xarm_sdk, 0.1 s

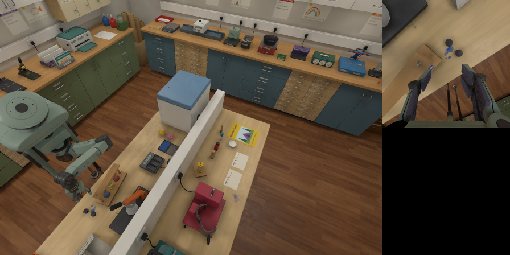R 616 -169 173, 0 0 -100, -57 -82 0, 66. Base. Camera 1416 -236 1384, -30 56 -77, 88 48 1
arm.set_servo_cartesian([616.4, -169.0, 173.3, 180.0, -0.1, -34.9])
arm.set_gripper_position(468)
base.move(0.0, 0.0, 0.0)

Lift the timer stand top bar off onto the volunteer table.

arm.set_servo_cartesian([622.5, -134.6, 173.8, 180.0, -0.1, -44.4])
base.move(-0.2, -0.1, 0.0)
